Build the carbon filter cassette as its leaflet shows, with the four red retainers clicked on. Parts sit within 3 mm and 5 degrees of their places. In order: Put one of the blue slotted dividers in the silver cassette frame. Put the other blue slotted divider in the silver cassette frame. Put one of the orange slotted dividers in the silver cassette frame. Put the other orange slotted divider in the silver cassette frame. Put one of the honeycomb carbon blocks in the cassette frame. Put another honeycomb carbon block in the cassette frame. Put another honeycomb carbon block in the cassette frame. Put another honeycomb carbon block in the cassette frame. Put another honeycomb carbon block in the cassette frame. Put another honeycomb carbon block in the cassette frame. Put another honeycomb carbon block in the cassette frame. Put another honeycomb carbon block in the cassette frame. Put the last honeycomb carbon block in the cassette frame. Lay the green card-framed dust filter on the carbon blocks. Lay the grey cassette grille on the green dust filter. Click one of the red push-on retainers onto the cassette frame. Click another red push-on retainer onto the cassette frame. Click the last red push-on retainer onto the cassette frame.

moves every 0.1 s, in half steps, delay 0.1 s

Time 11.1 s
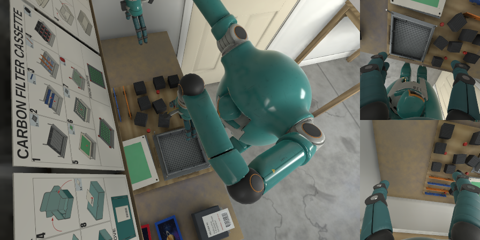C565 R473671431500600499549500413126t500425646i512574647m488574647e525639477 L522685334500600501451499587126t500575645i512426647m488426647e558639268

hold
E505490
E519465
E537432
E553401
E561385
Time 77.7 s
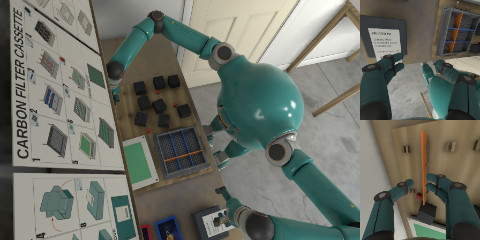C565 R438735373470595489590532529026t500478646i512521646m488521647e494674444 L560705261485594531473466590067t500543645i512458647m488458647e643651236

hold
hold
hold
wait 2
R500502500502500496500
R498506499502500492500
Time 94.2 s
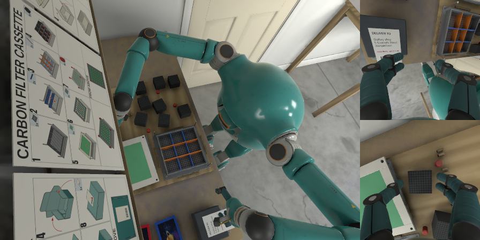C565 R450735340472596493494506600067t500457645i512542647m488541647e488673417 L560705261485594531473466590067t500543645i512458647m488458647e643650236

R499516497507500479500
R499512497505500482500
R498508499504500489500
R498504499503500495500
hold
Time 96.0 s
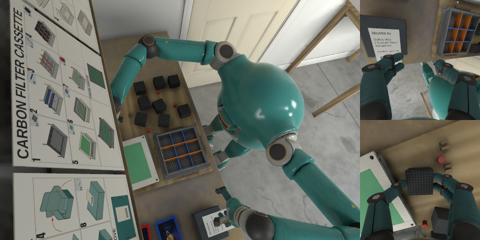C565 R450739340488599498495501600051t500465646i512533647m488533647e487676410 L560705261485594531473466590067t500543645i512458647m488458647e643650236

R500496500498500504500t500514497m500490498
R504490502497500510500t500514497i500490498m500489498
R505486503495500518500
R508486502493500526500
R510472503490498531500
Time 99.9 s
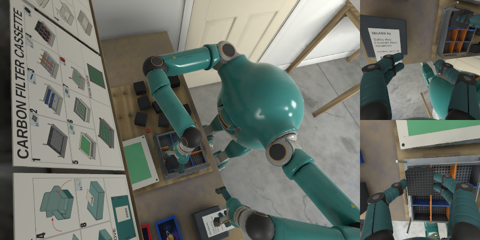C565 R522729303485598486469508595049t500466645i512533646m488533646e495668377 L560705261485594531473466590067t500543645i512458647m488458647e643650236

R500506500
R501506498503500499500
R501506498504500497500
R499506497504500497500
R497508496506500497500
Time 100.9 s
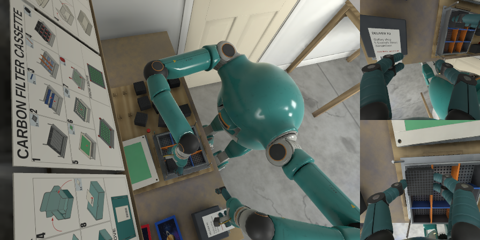C565 R522734302489599493469503595049t500466645i512533646m488533646e496671375 L560705261485594531473466590067t500543645i512458647m488458647e643650236

R498508499
R499510497
R501510498501500498500
R500506500
hold
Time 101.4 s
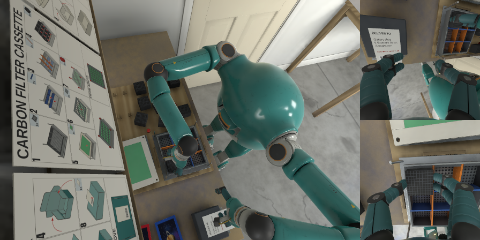C565 R522736302490599495469502595049t500466645i512533646m488533646e497672374 L560705261485594531473466590067t500543645i512458647m488458647e643650236

hold
R500500500
hold
Rt500507499i500495500m500495500
Rt500501500i500499500m500499500
R500500500t500498500i500501500m500501500
Rt500497500i500502500m500502500
Rt500497500i500504500m500504500
Rt500493500i500507500m500507500
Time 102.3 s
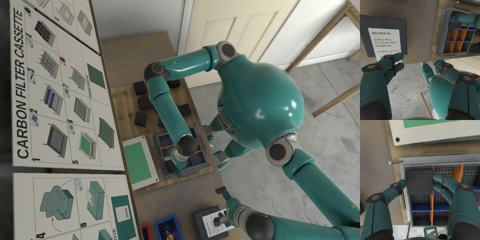C565 R522736302490599495469502595054t500464645i512535647m488535647e497672374 L560705261485594531473466590067t500543645i512458647m488458647e643650236

Rt500494500
hold
hold
hold
R500490500
R500468500
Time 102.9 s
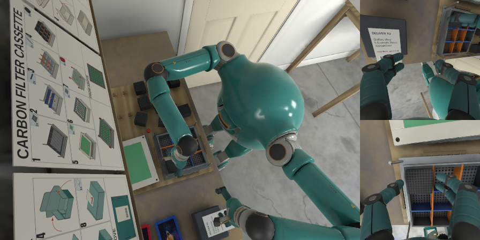C565 R522736302490599495469502595066t500458645i512541647m488541647e497672374 L560705261485594531473466590067t500543645i512458647m488458647e643650236

R494450511
R485440531501498498500e491462534
R472454555502498496500e480468562
R460482581503498495500e470492584
R456502594503496495500e468506601
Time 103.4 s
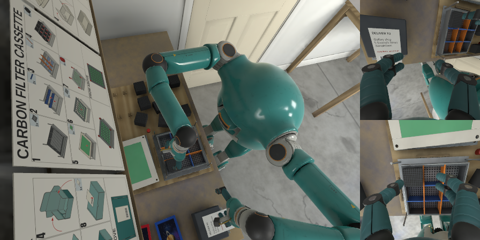C565 R518725308491599495468502595066t500457645i512541647m488541647e494665381 L560705261485594531473466590067t500543645i512458647m488458647e643650236

R453510599503496495500e474508606
R454502598503496495500
R454508598503498495500
R455508596503498495500
R454508598503496495500
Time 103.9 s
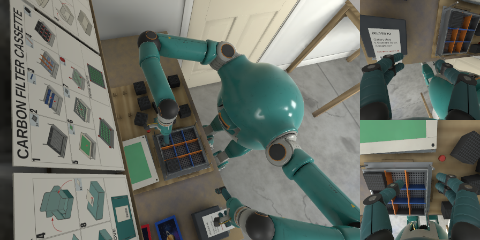C565 R505726334495600496465502594066t500457645i512541647m488541647e488667410 L560705261485594531473466590067t500543645i512458647m488458647e643650236

R455506596503496495500
R454506598505498496500
R452508597505498496500
R453508595503496495500e534494589
R456510590
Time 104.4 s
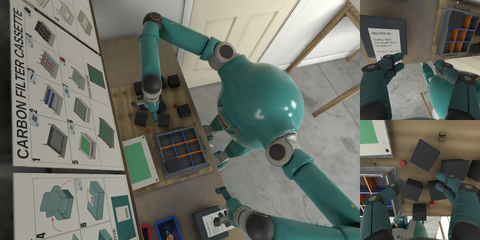C565 R492728361499600498463501593066t500457645i512541647m488541647e492669437 L560705261485594531473466590067t500543645i512458647m488458647e643650236

R463518576501498498500
R475524555
R484522534503498499500
R491516516
R497508505
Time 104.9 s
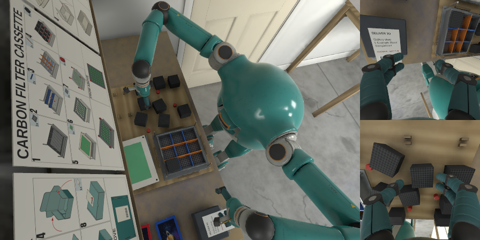C565 R483732378502600499460501592066t500457645i512541647m488541647e500669452 L560705261485594531473466590067t500543645i512458647m488458647e643650236

hold
hold
hold
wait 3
R501512498498502499500t500505500i500495500m500495500
R503522499
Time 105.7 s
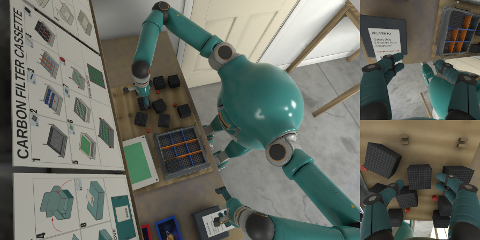C565 R483733379501600499460501592066t500458645i512541647m488541647e500669453 L560705261485594531473466590067t500543645i512458647m488458647e643651236

R502524501t500505500i500495500m500495500
R500516500t500505500i500495500m500495500
R500508500t500505500i500495500m500495500
Rt500505500i500495500m500495500
Rt500501500i500499500m500499500
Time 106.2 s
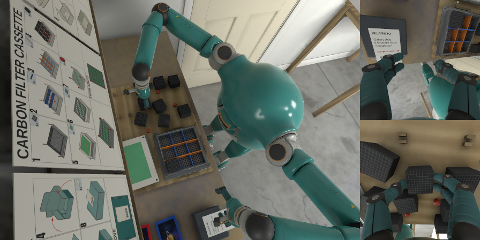C565 R483738379502600499461502592051t500465646i512534647m488534647e499671453 L560705261485594531473466590067t500543645i512458647m488458647e643651236

Rt500505499i500496499m500496499
Rt500510498i500492498m500492498
R500498500t500514497i500490498m500489498
R500482500
R500460500t500514497i500490498m500489498
R501436498
R504420493
R518430471499502502500e494474478
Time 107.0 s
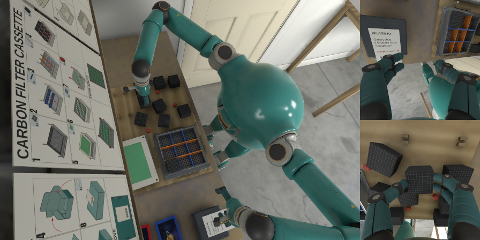C565 R483732379502600499461502592049t500466645i512533646m488533646e500668453 L560705261485594531473466590067t500543645i512458647m488458647e643651236

R533452443497504501500e481482460
R543476425497504501500e472490446
R547492418496504503500
R549500415496504503500
R550500413495504502500
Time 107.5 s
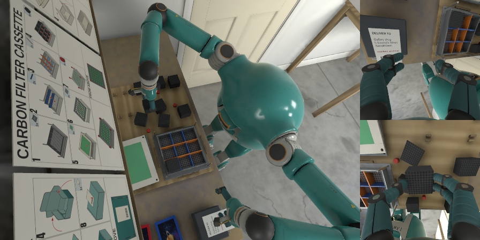C565 R492719364500600497464503593049t500466645i512533646m488533646e495664441 L560705261486594531473466590067t500543645i512458647m488458647e643650236

R549498415495504502500
R548498417495504502500e483494414
R548500417495504502500e489492412
R548504419495504502500e493496412
R537522436e494506431
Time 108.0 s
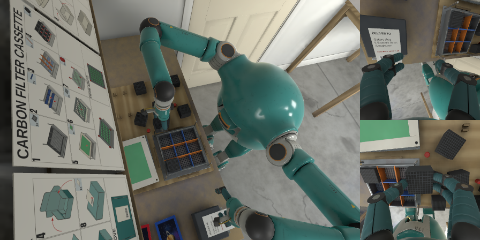C565 R506718341498600493467506594049t500466645i512533646m488533646e489664419 L560705261486594531473466590067t500543645i512458647m488458647e643650236

R523536458497502501500
R512538482
R505530496
R500514500
hold
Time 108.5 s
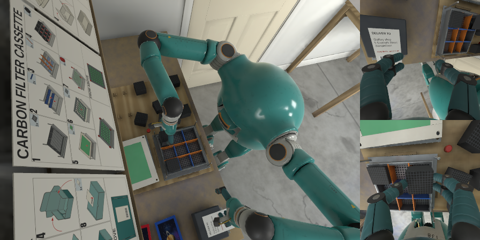C565 R512726331498600491469508595049t500466645i512533646m488533646e488667407 L560705261486594531473466590067t500543645i512458647m488458647e643650236

hold
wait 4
R500502500
R500504500
R501508498
R501510498498500499500
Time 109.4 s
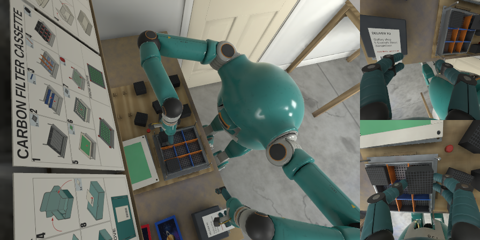C565 R512727331498600491469508595049t500466645i512533646m488533646e488667408 L560705261485594531473466590067t500543645i512458647m488458647e643650236

R502508501
R503506504
R503506504
R500506500
R498506499503500499500
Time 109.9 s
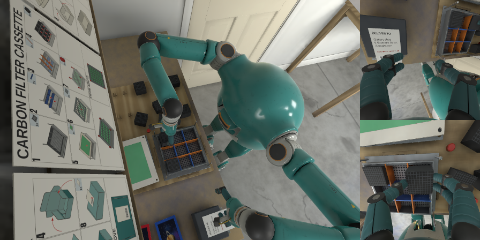C565 R513729331498599490469509595049t500466645i512533646m488533646e488669408 L560705261485594531473466590067t500543645i512458647m488458647e643650236

R498508499504500497500
R499508497504500497500
R499508497506500497500
R499508497506500497500
R497508496506500497500
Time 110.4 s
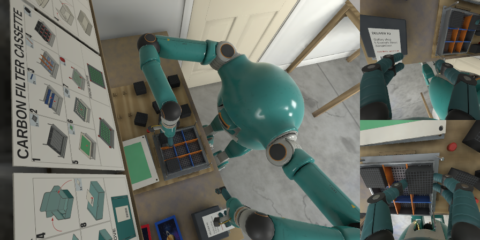C565 R512731331500600493469506595049t500466645i512533646m488532646e488670406 L560705261485594531473466590067t500543645i512458647m488458647e643650236

R499508497505500498500
R499508497
R498508499503500499500
R500508500
R500510500
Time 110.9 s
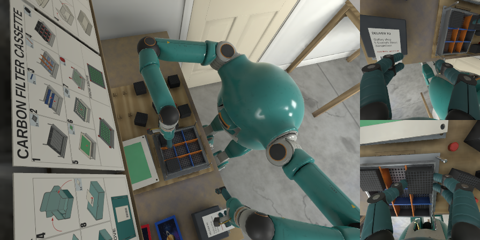C565 R512734330502600498469503595049t500466645i512533646m488533646e488671403 L560705261485594531473466590067t500543645i512458647m488458647e643650236

R500510500
R498510499
R498508499
R501506498501500498500
hold
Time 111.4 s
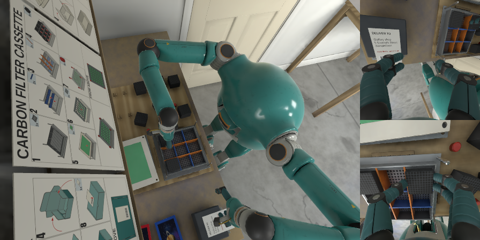C565 R512736330502600498469502595049t500466645i512533646m488533646e488673403 L560705261485594531473466590067t500543645i512458647m488458647e643650236

R500502500
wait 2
Rt500507499i500495500m500495500
Rt500501500i500500501m500500501
Rt500499500i500502500m500502500
Rt500498500i500503500m500503500
Rt500497500i500504500m500505500
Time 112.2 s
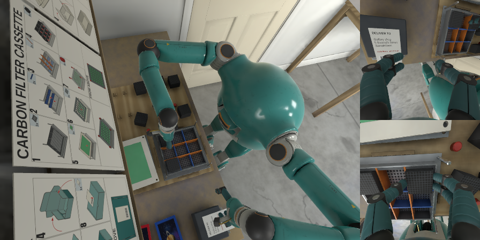C565 R512736330503600499469502595051t500465646i512533647m488533647e488673403 L560705261485594531473466590067t500543645i512458647m488458647e643650236

Rt500493500i500508500m500509500
Ri500510500m500509500
Ri500508500
Ri500502500m500502500
hold
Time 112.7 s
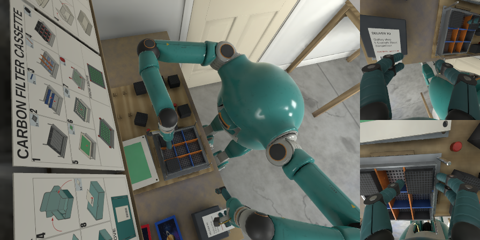C565 R512737330503600499469502595067t500458646i512542646m488542647e488673403 L560705261486594531473466590067t500543645i512458647m488458647e643650236

R500488500m500499500
R500470500i500499500
R497452510500498500500
R494440528500496500500
R489452553500492500500
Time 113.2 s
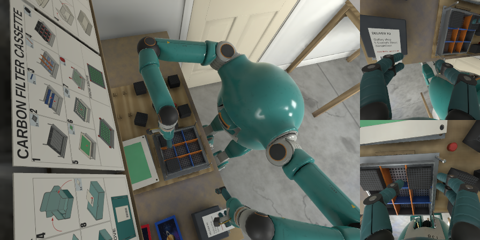C565 R512731331503600499469502595068t500457646i512542646m488542647e488670404 L560705261485594531473466590067t500543645i512458647m488458647e643650236

R486482581502488501500
R483506598503486499500e506496599
R481512601500486500500e517496607
R482512600500486500500
R482512600502486501500
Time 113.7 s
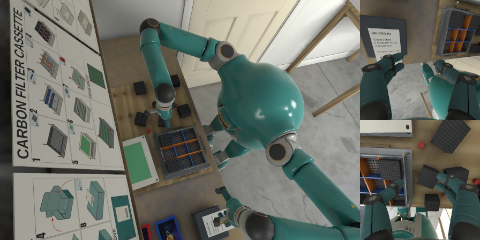C565 R507726352502600499459502591068t500457646i512542646m488542647e490667427 L560705261485594531473466590067t500543645i512458647m488458647e643651236

R483516591502486501500
R485522578503490499500
R489526558503494499500
R493524535500496500500
R497516514
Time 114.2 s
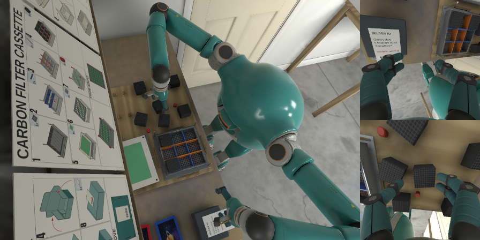C565 R502731375502600500450501586068t500457646i512542646m488542647e498668450 L560705261485594531473466590067t500543645i512458647m488458647e643651236

R500506504
hold
R500500500
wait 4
R500512500t500505500i500495500m500495500
R500524500500502500500
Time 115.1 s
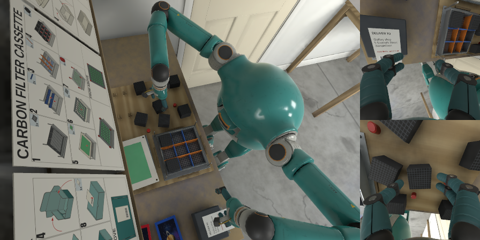C565 R502733377502600499449501586068t500457646i512542646m488542647e500668452 L560705261485594531473466590067t500543645i512458647m488458647e643651236

R501524498t500505500i500495500m500495500
R501516498t500505500i500495500m500495500
R500510500t500505500i500495500m500495500
R500504500t500505500i500495500m500495500
R500500500t500501500i500495500m500495500
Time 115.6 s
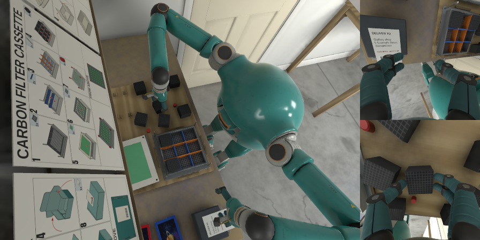C565 R502738376502600499450501586053t500464646i512535646m488535647e499670452 L560705261485594531473466590067t500543645i512458647m488458647e643651236

Rt500501500i500499500m500499500
Rt500507498i500496499m500496499
R500496500t500512498i500493499m500493499
R500480500t500515497i500490498m500490498
R500456500e506476501
R502430496t500514497i500489498m500488498e507466499
